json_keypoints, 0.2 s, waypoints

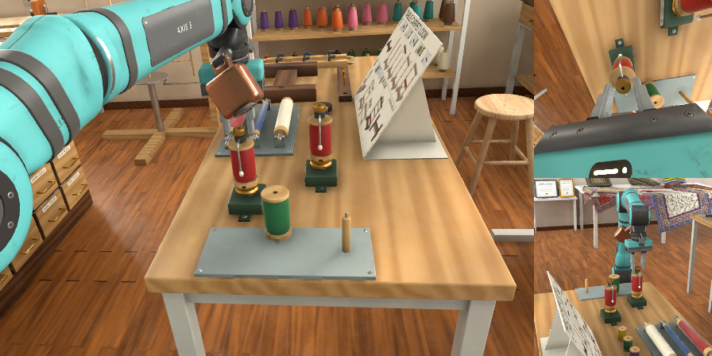R 859 31 177, 0 0 -100, 30 -95 0, 34. Camera 163 -327 512, 79 35 -50, 36 -93 -8
{"arm": {"points": [858.3, 31.4, 297.1, 850.7, 56.7, 176.9, 866.8, 5.3, 177.2]}}

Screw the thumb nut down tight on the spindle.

{"arm": {"points": [858.3, 30.9, 296.8, 839.0, 49.1, 176.7, 878.5, 12.4, 176.9]}}
